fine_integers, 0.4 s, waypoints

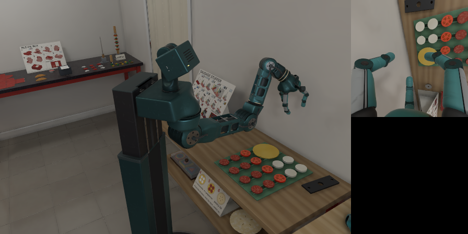R 452 433 317, 25 13 -96, -94 -19 -27, 76, tips 0 -46 152, 40 23 152, -40 23 153. Base. Camera 450 -863 906, -38 80 -46, 91 40 -5
45198,43320,31682,-22317,18110,-1686,7552,0,-4581,15234,4007,2314,15237,-3993,2305,15262,0,0,0

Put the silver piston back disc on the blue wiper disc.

45181,43292,31700,-22313,18107,-1688,7604,0,-4604,15236,4023,2356,15241,-4038,2281,15280,-3,0,2459
